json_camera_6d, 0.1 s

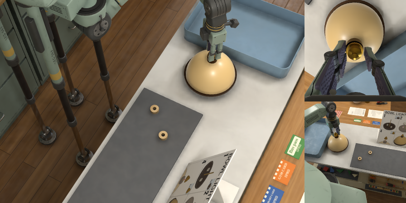R 213 -179 1808, 4 51 86, -33 -81 49, 34. Camera 2452, -4 -52 -86
{"arm": {"position": [0.213, -0.179, 1.808], "rotation": [-0.943, 0.302, -0.138, -0.330, -0.806, 0.491], "gripper": 0.034}}

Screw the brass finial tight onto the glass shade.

{"arm": {"position": [0.213, -0.178, 1.808], "rotation": [-0.666, 0.653, -0.361, -0.745, -0.558, 0.364], "gripper": 0.034}}
